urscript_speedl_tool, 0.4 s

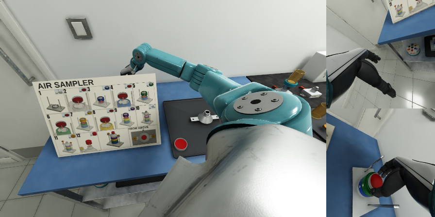R -182 418 586, 0 100 1, -85 0 52, 49, tips 15 12 124, 22 76 125, 4 75 125. L -353 469 -58, 5 100 -4, 79 -6 -61, 96, tips 15 12 123, 21 -106 124, 4 -106 125. Base. Head -53 46. Camera 1361, 0 72 70, 100 0 0

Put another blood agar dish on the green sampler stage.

speedl(in_tool([0.000, 0.000, 0.000, 0.00, 0.00, 0.00]), a=5) # right
rq_move(119) # right
set_thumb([-0.002, -0.033, 0.003]) # right
set_index([0.000, 0.024, 0.003]) # right
set_middle([0.001, 0.012, 0.002]) # right
speedl(in_tool([0.000, 0.000, 0.000, 0.00, 0.00, 0.00]), a=5) # left
rq_move(0) # left
set_thumb([0.000, 0.000, 0.000]) # left
set_index([0.000, 0.000, 0.000]) # left
set_middle([0.000, 0.000, 0.000]) # left
set_base([0.000, 0.000, 0.000])
set_head([0.00, 0.00])
